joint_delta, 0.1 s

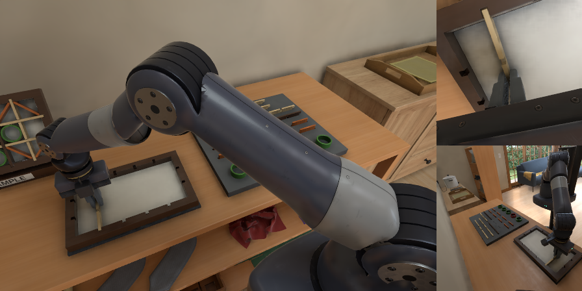R joints -45 70 47 0 63 45, 499 436 32, 0 0 -100, 0 -100 0, 6. Torso joints 524. Base. Camera 6 302 605, 67 -30 -68, -41 -91 0

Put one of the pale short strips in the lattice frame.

R500502500500498500516 B500500500
